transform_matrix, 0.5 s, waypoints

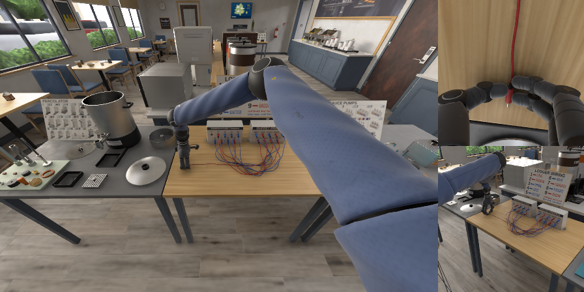R 800 205 6, 0 4 -100, -99 -11 -1, 5, tips 0 -16 159, 15 10 160, -15 12 160. Base. Camera 143 -1 710, 77 0 -64, 0 -100 0
matrix: 0.106 -0.994 0.004 0.800 -0.994 -0.105 0.037 0.205 -0.036 -0.008 -0.999 0.006; gripper: 0.005; thumb: 0.000 -0.016 0.159; index: 0.015 0.010 0.160; middle: -0.015 0.012 0.160
base: 0.000 0.000 0.000

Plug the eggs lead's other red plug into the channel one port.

matrix: 0.106 -0.994 0.004 0.800 -0.994 -0.105 0.036 0.205 -0.036 -0.008 -0.999 0.005; gripper: 0.000; thumb: 0.000 -0.013 0.157; index: 0.015 0.005 0.159; middle: -0.015 0.010 0.159
